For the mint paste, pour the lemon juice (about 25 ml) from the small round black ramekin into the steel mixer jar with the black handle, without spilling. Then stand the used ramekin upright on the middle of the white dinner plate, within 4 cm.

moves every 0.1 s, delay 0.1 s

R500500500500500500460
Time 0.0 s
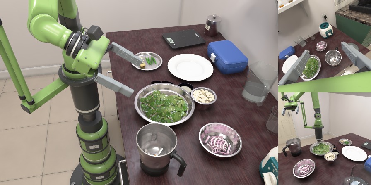C543 R498592368586549487481507402104

R502503504500500501460
R505507512501499503460
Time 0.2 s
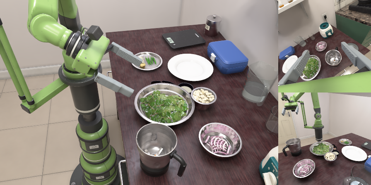C543 R498592368586549487481507402099

R511514524502498507460
R516521536503497511460
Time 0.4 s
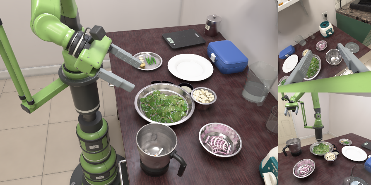C543 R499594371585551488482507402073

R519527544504495513460
R520529549504494514473
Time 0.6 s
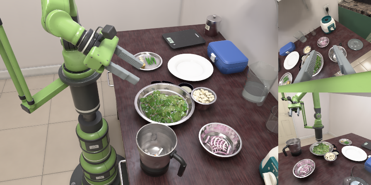C543 R503599379581558491483508402044

R520530550503492515500
R521530551502491516500
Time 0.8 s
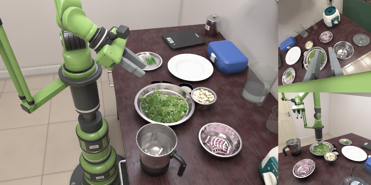C543 R507605388575566496487509401024

R521530549501490515500
R522530548501489514500
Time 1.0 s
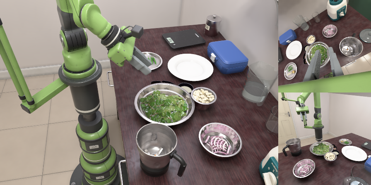C543 R511610398567574501492508401024

R522531548500489514500
R523531547498489513500
